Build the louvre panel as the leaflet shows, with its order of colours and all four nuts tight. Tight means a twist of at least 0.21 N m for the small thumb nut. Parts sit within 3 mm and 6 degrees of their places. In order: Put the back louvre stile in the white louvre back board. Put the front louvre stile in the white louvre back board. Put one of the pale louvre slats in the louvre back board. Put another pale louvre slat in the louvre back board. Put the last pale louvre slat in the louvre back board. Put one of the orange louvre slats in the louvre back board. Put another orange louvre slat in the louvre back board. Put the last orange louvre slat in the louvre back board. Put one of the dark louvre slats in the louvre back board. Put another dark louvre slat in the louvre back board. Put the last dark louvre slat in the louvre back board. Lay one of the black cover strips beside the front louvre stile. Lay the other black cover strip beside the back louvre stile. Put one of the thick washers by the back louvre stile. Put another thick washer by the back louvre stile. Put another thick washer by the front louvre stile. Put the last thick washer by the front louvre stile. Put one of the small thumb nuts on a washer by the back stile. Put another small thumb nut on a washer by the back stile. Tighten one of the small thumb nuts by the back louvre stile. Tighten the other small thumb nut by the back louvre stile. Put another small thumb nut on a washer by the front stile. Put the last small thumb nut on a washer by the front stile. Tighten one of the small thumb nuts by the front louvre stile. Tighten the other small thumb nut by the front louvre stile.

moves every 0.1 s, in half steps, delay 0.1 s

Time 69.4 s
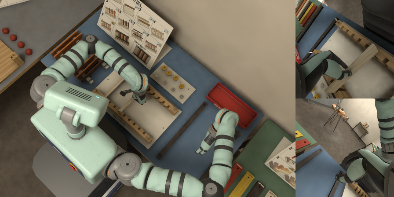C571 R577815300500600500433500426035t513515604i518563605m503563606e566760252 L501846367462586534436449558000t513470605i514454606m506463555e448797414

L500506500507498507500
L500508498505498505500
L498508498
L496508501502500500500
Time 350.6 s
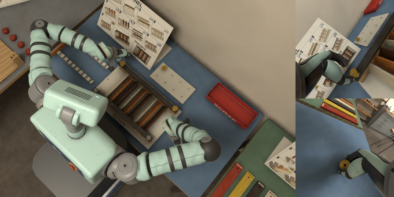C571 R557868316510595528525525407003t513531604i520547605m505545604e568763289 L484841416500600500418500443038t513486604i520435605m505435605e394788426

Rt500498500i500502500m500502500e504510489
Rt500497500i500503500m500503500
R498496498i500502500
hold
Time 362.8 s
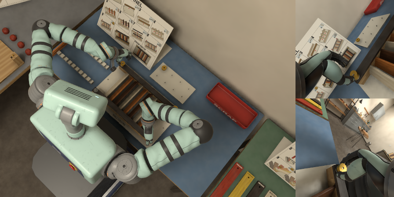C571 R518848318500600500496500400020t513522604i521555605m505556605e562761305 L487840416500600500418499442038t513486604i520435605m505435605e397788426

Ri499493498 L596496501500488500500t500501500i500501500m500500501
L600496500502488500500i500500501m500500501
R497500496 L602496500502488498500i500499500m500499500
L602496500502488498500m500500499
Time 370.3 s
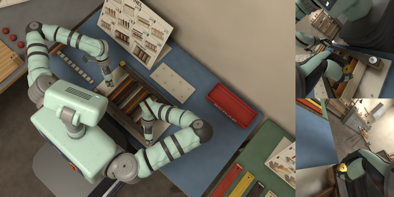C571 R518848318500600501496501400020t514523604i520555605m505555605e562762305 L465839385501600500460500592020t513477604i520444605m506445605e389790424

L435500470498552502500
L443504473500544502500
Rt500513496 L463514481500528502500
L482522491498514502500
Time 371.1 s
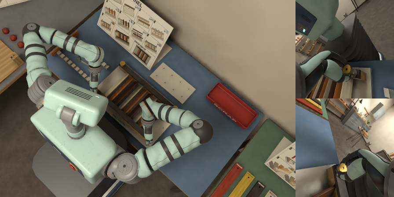C571 R518848318500600500496500400020t513523604i520555605m505555605e562762305 L451843379500600499498501600020t513478604i520444605m505445605e385791423

hold
hold
L500498498
L502498498
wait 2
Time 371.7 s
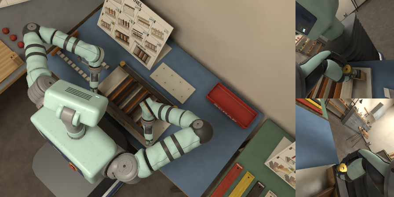C571 R518848318500600500496500400020t513522604i520555605m505555605e562762305 L451843379499600499498501600020t513478604i520444605m505445605e385791423

hold
L498502498
L498506498
L500506498
L500506498
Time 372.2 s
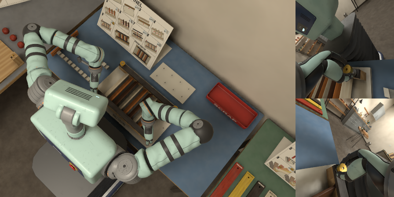C571 R518848318500600500496500400020t513522604i520555605m505555605e562762305 L451844379499600499498501600020t513478604i520444605m505445605e385791423

L500508498
L500510498
L500510498
L500508498
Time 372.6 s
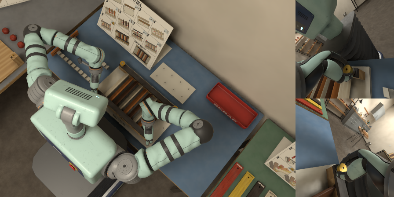C571 R518848318500600500496500400020t513522604i520555605m505555605e562762305 L451847379499600499498501600020t513478604i520444605m505445605e385793423

L500504498
hold
hold
R500498498 Lt501489498m500503499
Lt501489497
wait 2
R500498498t499513496m501495498
hold
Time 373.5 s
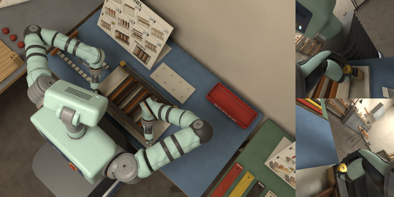C571 R518848318500600500496500400020t513523604i520555605m505555605e562762305 L451848379499600500498500600020t513478604i520445605m505445605e385794423

hold
hold
R498498498500524500500t500512497i499493498m500495499 L500498498502524500500t501491498
R498500498500550500500t500511498i499494499 L498498498500550498500i499506499
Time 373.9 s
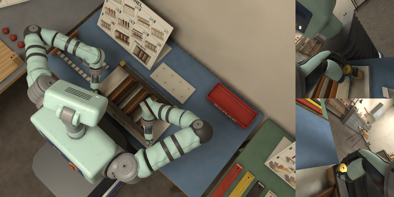C571 R519848318500600500495500400020t512523604i520555605m506556605e562761305 L451848379499600499498501600020t513478604i520445605m505445605e385794423

R500500498500576500500t501512497i498494498 L500498498500574500500
R498498498500598500500t501513497i498493498m499494498 L500498498502592500500i499507498
R498500498500608500500 L500498498500600500500
R498500498502610500500t502514496 L498498498500602500500t501490498
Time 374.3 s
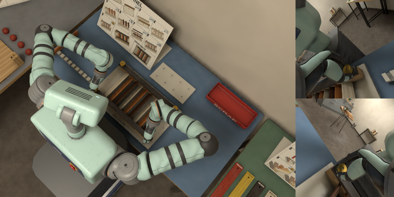C571 R518848317500600500444500417020t512522604i520555605m506556605e568767291 L451848379500600500550500587020t513478604i520444606m505445605e399796425

R496498501502610502500e509512392 L498498498502602500500i499508498
R496500501500610502500 L498498498502602500500t500488497m500504499
R498500500500610500500 L498498500500604500500e584468493
R498498500500604500500t500509498i499496499m500497499 L498498500500604500500t500489497e582450491
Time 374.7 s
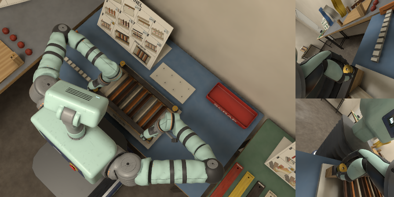C571 R518849317500600500401500487020t513522604i519555605m506555605e570769268 L451848378500600500597500526020t514477604i520444605m505445605e418794425

R498498500502586502500t500503500i500499500m500499500 L498498500502602500500t500490498e575448487
R498500500502562502500t500499500i500501500m500501500 L498498502502598500500t500493498i499506498m500503499e562454483
R498500500500532500500t501499500i500501500m500501500 L498498502500582500500t500498500i500502500m500501500e544468485
R498500500500504500500t501498500i500502500m500502500 L500498502500560500500t501500500i500499500m500499500e529478490
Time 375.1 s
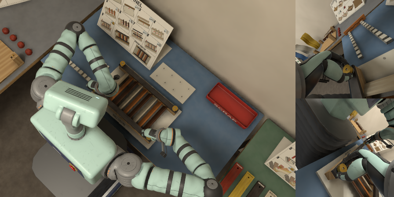C571 R518849317500600500413500550022t512521605i520555605m506556605e567768252 L451848379500600500587500450020t513477604i520444605m505445605e434784423

R498500500500466500500t501498500i500503500m500502500 L498500500500532500500t501501500i500498500m500498500
R500498500500432500500t500497500i500503500m500503500 L496502499500504500500t500501500i500498500m500498500
R498498500500410500500t500498500 L496502501500466500500t500502500i500497500m500498500
R496496501500396500500i500502500e515502595 L496500501500430500500t500503500i500497500m500497500
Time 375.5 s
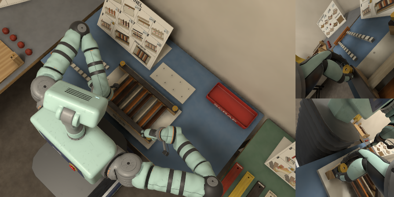C571 R519849317500600500404500529027t513519605i520558605m506559605e569769257 L451849379500600500570500429024t513479605i520442606m505443605e438781421

R496496501500392500500 L496498499500408500500t500503500
R496496501500390498500 L496498499500396498500
R496496499500390498500 L498498498500392498500t500501500
R496496499500390498500 L498498498500392500500
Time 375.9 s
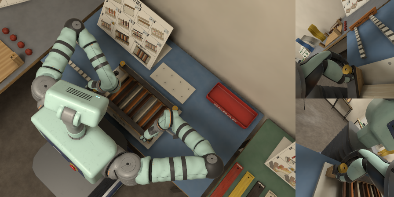C571 R519849317499600501413500451030t513518605i520560605m506560605e570769278 L451849379500600500599500486030t513482605i520439606m505440605e431780424

R496496499500392498500e468472613 L498498498500392500500m501499500
R498496498500392498500 L498496498498392498500
R500496498499390496500 L498496498498392498500e397510507
R500498498499390496500 L498498498500392500500
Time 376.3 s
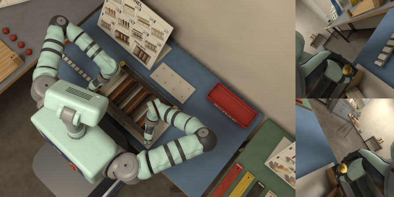C571 R518849317499600501478501403030t513518605i520560605m506560605e564764301 L451849379500600500576500565030t513482605i520439606m505440605e414780427

R500498498500390498500 L498498498500392500500
R500496498500392498500t500504500i500497500m500498500 L500498498500392500500
R499496496500404498500t500506500i500495500m500495500 L500498498500392500500
R501496496500420500500 L500498498500394498500t500496500i500504500m500503500
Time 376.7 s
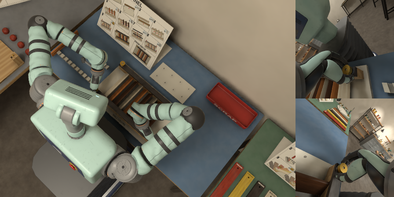C571 R518849318500600500558500419029t513518605i520560605m506560605e552756318 L451849379499600500503500600031t513482605i520439606m506439605e391780426

R502498498500454500500t500502500i500499500m500499500 L500498498500404498500t500494500i500506500m500505500
R500498498502486500500t500507498i500497499m500498499 L499496496500420498500
Rt500513496i499495498m499496498 L501496496500454498500t500498499i500501499m500501499
R502498498500500500500t500510497 L499496496500486498500t500494498i499503499m499502499
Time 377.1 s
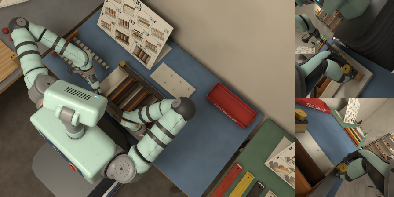C571 R518849317500600500584500446023t513522605i520558605m506557605e545752324 L451849379499600500436500576023t513478605i521443606m506442606e375775420

Rt500511497i499494499m500494498 Lt501487496i499505498m499504498
Lt502485496i499507498m499506498
Li499508498
Lt502486496i499509498m500506498
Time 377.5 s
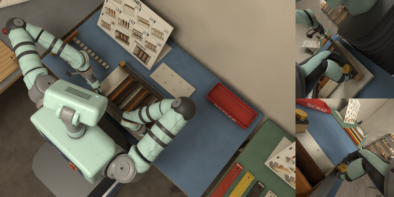C571 R518849318500600500584500446021t513523604i520556605m506556605e545752324 L451849379500600499431501572020t512476604i520443605m505444604e374775419

hold
R501498496
hold
Rt501512497
Rt501514496i500495498
Rt501515496i499494498m499494498
R501498496500520500500t501516495 L501498496500518502500
R501498496500552500500 L499498496502550502500
R501498496500580500500 L499496496502580500500
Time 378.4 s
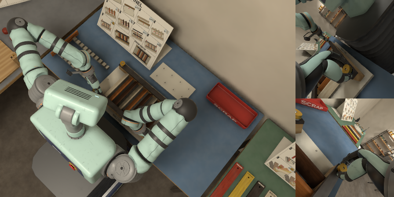C571 R518849317500600500577500437020t513523604i520555605m505556605e546753323 L451849379500600500439500579019t512476604i520444605m505445604e375775420

R499498496500598500500 L499498496500598500500e575522528
R499498496500606500500 L499498496500606500500
R499498496500610500500 L499496494500608500500
R499498496500610500500 L499496494500608500500
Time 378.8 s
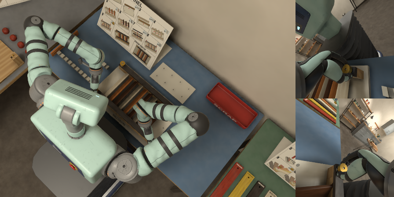C571 R519849318500600500513500401020t513523604i519556605m505556605e558760312 L451849379500600500511500599020t512476604i520444605m505445604e390780425

R497498496502610500500e544530407 L497496496502608500500e604504509
R497496496502610500500 L497496496502608500500
R497496496500608502500 L497496496502608502500
R497498496500608502500 L496498499502608502500
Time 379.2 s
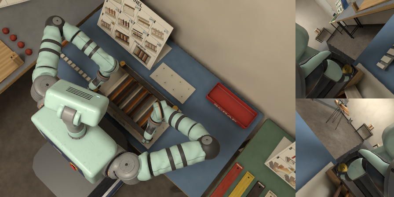C571 R519849317500600500435500424020t513523604i520556605m505556605e568767291 L451849379500600499581500559020t513477604i520444605m505445604e412782427

R498498498500610500500 L496498499502608500500
R498496498500610500500 L496496499502608500500
R498496498502608500500e490494400 L496496499502608500500
R498498500502602500500t501508498i500496499m500496499 L498498500500602500500t501492498i499504499m500502499
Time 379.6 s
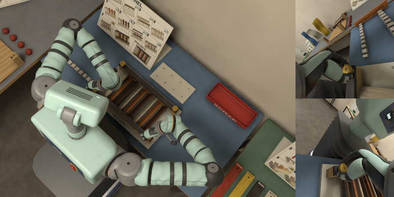C571 R519849317500600500400500498020t512524604i519556605m505557605e570770267 L451849379500600500598500478020t513477604i520444605m505446604e430781424

R498498500502592500500t501500500i500499500m500499500 L498498500500590500500t499500500i500499500m500499500
R496496501502566502500t500499500i500501500m500501500 L498496500500564498500t500501500
R498496502500530502500t500498500i499502500m500501500 L498498500500528498500t499502500i500499500m500498500
R498498502500488500500t500498500i500502500m500502500 L498498502502486500500t500502500i500499500m500498500
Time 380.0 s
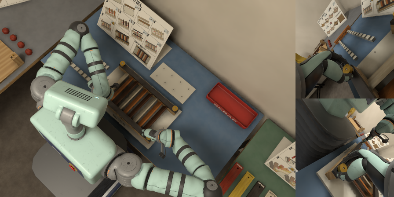C571 R519849317500600500415500553023t512522604i520557605m505558605e567768252 L450849378500600499570500428023t513478604i520442605m505444604e438781422

R498500500500448500500t500498500i500502500m500502500 L498498502500446500500t500503500i500498500m500497500e483502506
R498498500500420500500 L498498500500420500500m500498500
R496496501500402500500t500498500 L498498498500402500500i500498500
R496496501500392500500e513504602 L498498498500394500500t500501500m500499500
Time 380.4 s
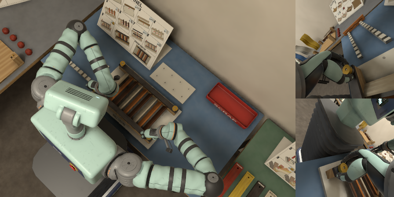C571 R519849317500600500401500512027t512520604i520559605m505560605e569769258 L451849379500600500594500466027t513481604i520440605m505441604e435781423

R496496499500390500500t501498500i500501500 L496498499500392500500m500499501
R496496499500390498500 L496498499500392500500m500498501
R496496499500390498500e485482615 L498498500500392498500
R498498498500390498500 L498498500500390498500
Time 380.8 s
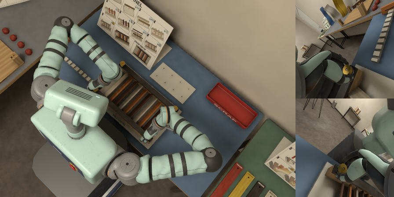C571 R519849317499600501425500434029t513518604i520560605m505560605e570770280 L451849378499600500588500547029t513481604i520440605m505440605e421781426

R498498498500392498500 L498498498500392500500
R498496500500392498500 L498498498500392500500
R500496498502390498500e446462597 L498498498500392498500
R502498498502390498500 L498498498500392498500
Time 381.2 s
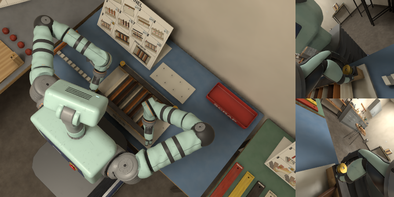C571 R518849317499600500499500400030t513518604i520560605m505560605e563764303 L451849379499600500524500597029t513481604i520440605m505439605e400781427

R502498498502390498500 L498496498500390500500
R500496498502396498500t500504500i500496500m501495500 L500496498500398500500t500496500i500506500m501505500
R500496498500408498500 L499498496500410498500
R502498498500436498500t500504500i500496500m500495500 L501496496500434498500t500496500m500505500
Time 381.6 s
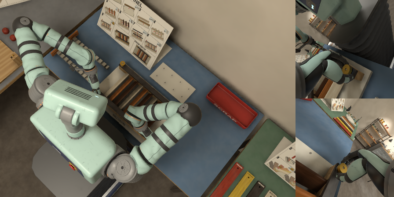C571 R518849317500600500571500430026t513520604i520559605m505558605e551755320 L451849379499600500447499585026t513480604i520442606m505441605e380777422

R502498498500472500500t500501500i500499500m500499500 L501496496500470498500t500499500i499501499m500501499
Rt500505499i500498499m500497499 Lt500494499i499504499m500503499
Rt501511498i499495499m500495498 Lt501488497i499506498m500505498
Rt501515496i499493498m500493497 Lt501492498i499504499m500503499
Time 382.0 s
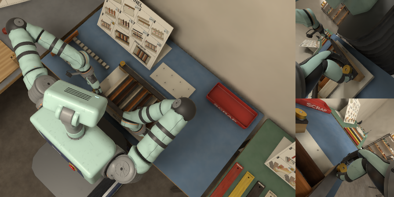C571 R518849317500600500584500446023t513521604i520557605m505556605e545752324 L451849379500600499430500572022t513479604i520444605m506443605e374775419

R499498496502518500500t501513497i499494499 L499498496502520500500
R499498496502552500500t502514496m500493497 L499498496502552500500t501492498i499505499m500503499
R502498498500582500500t501508498i500496499m500495498 L500498498500580500500t501491498
R502498498500598500500t502509498 L502498498500598500500t500491498m500505499
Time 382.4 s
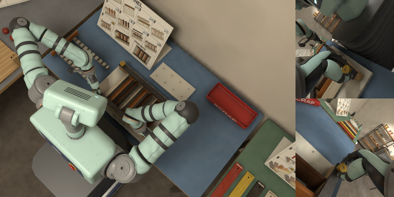C571 R518849317500600500567500426020t512523604i520556605m506555605e548754321 L450849379500600500452500588021t514477604i520444605m506443605e377776421

R502498498500606500500t503511497i499495498m499495498 L501496496500608500500t499490497i499506498m499506498
R502498498500608500500t503513496i499494498m499494498 L501496496500610502500t499488496e603518524
R500498498500610500500t504514496 L501496496500608502500t499487496i499506498
R499498496502610502500t504515496i499492499m500492498 L501496496500610500500t498485496i499507499m500507498
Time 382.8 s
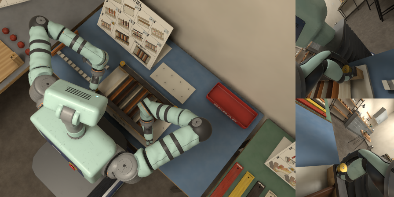C571 R518849318501600500492500400020t511524604i520556605m505555605e561762307 L450849379500600499531500595019t514477604i520445605m505444605e395781426

R501498496502608502500i499491498e537526399 L501496494502610500500i499508498
R501498496500608500500 L499496494502608502500
R499498496500610500500 L499496496502610502500
R499498496500610502500t503513496i498493498m500495498 L499496496502610500500t497487496i499505499m500505498
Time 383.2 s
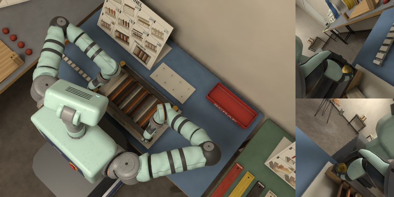C571 R518849318501600500421500439019t512523604i521556605m505554605e569769286 L451849379500600499591500541019t514477604i520446605m505445605e416783427

R499498496502610502500t503512497i498494499 L499496494502610500500t497488497
R499498496502610500500t503511498m500496499e490492400 L499496496500610500500t497490497i500504499m500504498
R499498496500602500500t502505499i500497499m500498499 L497496496500602500500t498495499i500503499m500503499
R497498496500592500500t500499500i501499500m500499500 L497498496502592500500t500501500i500501500m500501500
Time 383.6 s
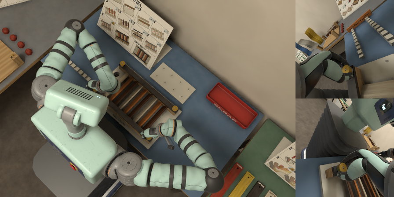C571 R519849318501600500402501518020t512523604i520556606m505555605e570770262 L451849379500600499592500460020t514477604i520445605m505444605e432782424

R497498496502566502500i501500500m500501500 L497498496502566500500i499499500m500499500
R497498496502530502500t500498500i500501500m500501500 L497496496500530500500t500501500i499498500
R498498498500488500500t501498500i500502500m500502500 L498498498500488500500t500502500m500498500
R498498500500448500500t501497500i500503500m500502500 L498500500500448500500t499503500i500498500m500497500
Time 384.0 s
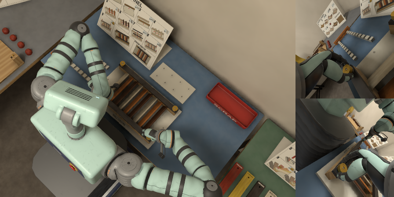C571 R519849317500600500415500552023t511521604i521557605m505557606e567768251 L451849378499600500571500429024t515479604i520443606m505443605e438782422

R498498500500420500500i500503500 L498498500500420500500m500497500
R496498501500402500500t500498500m500502499 L498498500500402500500i500498500e456502515
R496496501500394500500i500500499m500501499 L498498498502394500500t500501500
R496496499500392498500 L496498499500392500500
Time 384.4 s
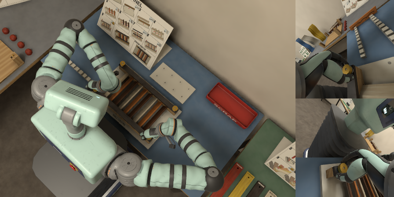C571 R519849317499600500400500491028t512519604i521560605m505559605e570770263 L451849379499600500599501487029t514482604i520441606m505440606e432781424

R496498499500390498500i499500500m500501500e495488615 L496498499500392498500t499500500
R496498501500390498500 L498498500500392498500i500499500
R498496500500390498500t501500500 L498498500500394500500
R500498498500390498500 L498498498500392500500
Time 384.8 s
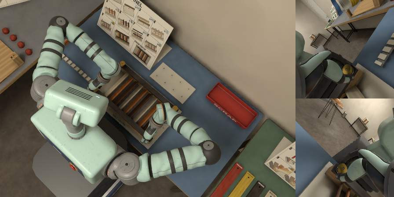C571 R518849317499600500440500420029t512518604i520560605m505560605e569768287 L451849379500600500576500565029t513482604i520440606m505440606e416782427

R500498498502392498500 L498498498500392498500
R500498498502392498500e446460597 L498498498500392498500
R500498498500390498500 L498498498500392500500
R500496498500390498500 L498496498500392500500
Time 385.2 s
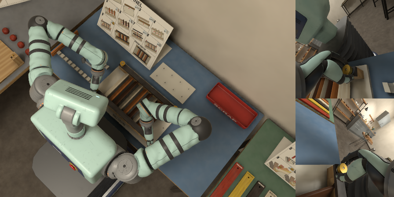C571 R518849317499600500509500400029t513518604i520560605m505560605e560762308 L451849379499600500514500599030t513482604i520439606m505440606e394781426

R502496498502398498500t500505500i500495500m500496500 L500496498500398498500t500495500i500506500m500506500
R501498496502408500500 L499498496502410498500
R501498496500436500500i500495500m500496500 L499496494500436498500t500495500
R502498498500472500500t500501500i500500499m500501500 L501496494500472498500t500498499i500502499m500501499
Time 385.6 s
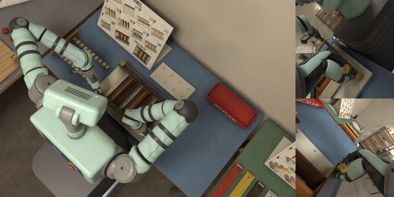C571 R518849317500600500581500441024t513521605i520557605m505557605e547753322 L451849379499600500436500577023t513479605i520443606m505443606e377776420

Rt500507498i500498499m500499499 Lt501492498i499503499m500503498
R502498498t501513496i499495498m500496498 Lt502487496i499505498m500505497
Rt501516496i499493499m500494498 Lt502489498i499504499m500503499
R499496496500518500500t502514497m500495499 L499496496500518500500t502487497i499505499m500504499
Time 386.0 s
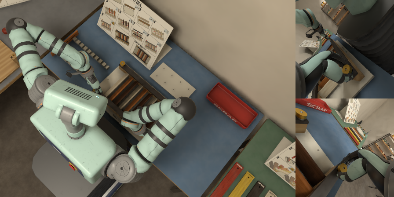C571 R518849318500600500584500446022t512522604i520556605m505557604e545752324 L451849379500600500431500572022t513479604i520444605m505445605e374775419

R501496496500552500500t502514496 L499496496500552500500t501489497i499504499
R502498498502582500500t502508498i499496499m500498499 L501498496500580500500t501490498
R501498496502598500500t502509498i499495499m500497499 L501496496500598500500t501490497i500505498e577524527
R499498496500606500500t502511497i499495498 L501496494500606500500t501488497i500506498m500505498
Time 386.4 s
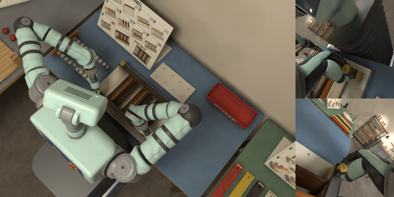C571 R518849318500600500552500415021t512523604i520556605m505556604e551756319 L451849379500600500469500595021t513478604i519444605m505444605e381778422

R499498496500610500500t502513496i499494498m500495498 L499498494500610500500t501486496i500507498
R499498496500610500500i499493498 L499496494502610500500m500505498e604510518
R499498496500608502500t502515496i499491498m500493498 L497496495502610500500t501484495i499508498m500506498
R499498496502608502500 L497496496502608502500
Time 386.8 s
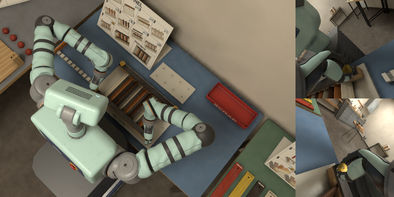C571 R518849318500600500482500402020t512523604i520556605m505556604e564764302 L451849379501600499541501591020t514478604i520444605m505445605e401782427

R497498496502610500500 L497496496502608502500
R497498496500610500500e517518394 L497496496502610500500
R498498498500608500500 L496496499502610500500
R498498498500610500500 L496496499502610500500
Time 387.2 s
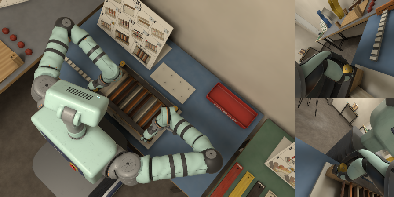C571 R519849318501600500410500457020t512522604i520555605m506555604e570770279 L451849378500600499598500521020t514477604i520444605m505446605e421782426

R498498498502610502500t504514496i499493498m499495498 L498496500502608500500
R498498498502602502500t502507498i499496499m500497499 L498496500502602500500t500492498i499504499m500503499
R498498498502592500500t501500500i499500500m501500500e482486430 L498496500502592500500t500501500i500501500m500501500
R498496500500566500500t500499500i500501500m501501500 L498496502500564500500i500499500m500499500
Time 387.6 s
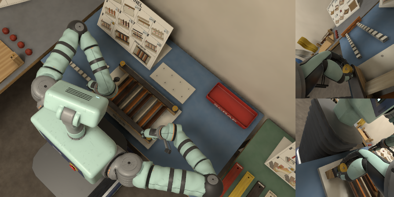C571 R519849317500600500406500535021t512522604i520556605m505556605e569770257 L451849378499600500583500444020t514477604i520444605m505446605e436782422

R498498500500530502500t500498500i500501500m500501500 L498498500500528498500t500502500i500499500m500498500
R498500500502488500500t500498500i500502500m500502500 L500498500500488498500t500502500i500498500m500497500
R498498500502448500500t500498500i500503500m500503500 L500498500500448500500t500503500i500497500m500497500
R498498500500418500500t500498500m500503500 L498498500500418500500t500502500e473500510
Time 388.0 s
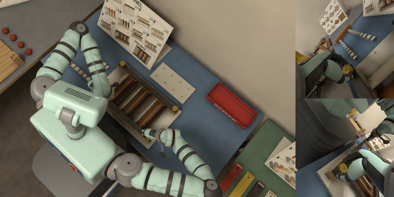C571 R519849317500600500410500544025t512520604i520558605m506558605e568769252 L451849379500600499577500436025t514480604i520442605m505443605e438782422

R496496501500402500500 L498498498500402500500i500499500
R494496501500394500500e513502602 L498498500500394500500m500498500
R496496499500390498500m500499500 L496498501500392500500
R496496499500390498500t501500500i500501500m499500500 L496498499500392500500t499501500
